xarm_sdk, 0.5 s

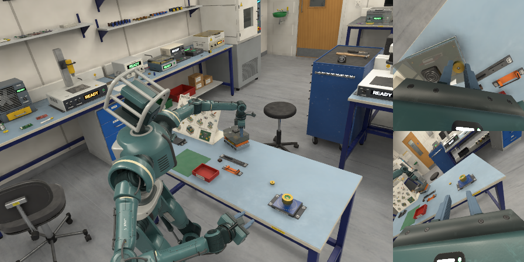R 495 -197 1013, 48 82 -31, 76 -56 -32, 36. L 411 642 896, -1 0 -100, 11 -99 0, 26. Base. Camera 562 -984 1883, -24 84 -50, 97 21 -12
right.set_servo_cartesian([495.4, -196.6, 1013.2, -134.0, -63.2, 10.7])
right.set_gripper_position(279)
left.set_servo_cartesian([411.0, 641.6, 895.9, -179.8, 0.6, 6.3])
left.set_gripper_position(201)
base.move(0.0, 0.0, 0.0)

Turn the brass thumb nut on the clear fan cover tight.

right.set_servo_cartesian([495.4, -196.5, 1013.3, -133.9, -63.2, 10.8])
left.set_servo_cartesian([411.1, 641.5, 885.9, -179.8, 0.4, 0.4])
left.set_gripper_position(2)
base.move(0.0, 0.1, 0.0)
